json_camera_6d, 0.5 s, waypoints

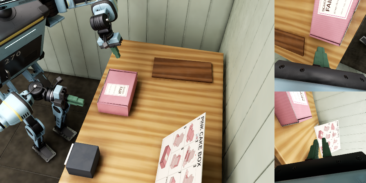R -257 50 1227, 97 25 1, 17 -61 -77, 12. L -100 -186 1378, 35 65 67, -92 10 38, 0. Base. Camera 1118, -1 -64 -77
{"right": {"position": [-0.257, 0.050, 1.227], "rotation": [0.191, -0.748, 0.636, 0.167, -0.614, -0.772], "gripper": 0.012}, "left": {"position": [-0.100, -0.186, 1.378], "rotation": [-0.185, 0.753, -0.631, -0.918, 0.097, 0.384], "gripper": 0.000}, "base": [0.000, 0.000, 0.000]}

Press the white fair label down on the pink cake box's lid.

{"right": {"position": [-0.257, 0.051, 1.227], "rotation": [0.192, -0.748, 0.636, 0.168, -0.613, -0.772], "gripper": 0.012}, "left": {"position": [-0.097, -0.197, 1.382], "rotation": [-0.183, 0.756, -0.629, -0.923, 0.088, 0.374], "gripper": 0.000}, "base": [0.000, 0.000, 0.000]}
